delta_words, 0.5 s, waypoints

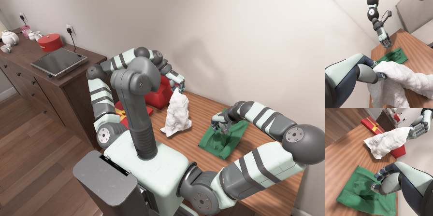R 168 731 615, 3 100 -4, -58 5 81, 18, tips 13 24 104, 17 55 105, 4 55 106, -10 55 102. L 6 641 790, 5 98 -18, -93 11 35, 0, tips 12 -30 105, 18 -44 106, 2 -42 106, -11 -39 103. Base. Camera 863, -8 67 73, 99 11 0

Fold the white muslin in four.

R right 0t500500500i500500500m500500500r500500500 L right 9 up 86 away 11 tipnear 9 ccw 9 tipright 2 close 1t505466482i497521489m502511494r500501499 B500500500
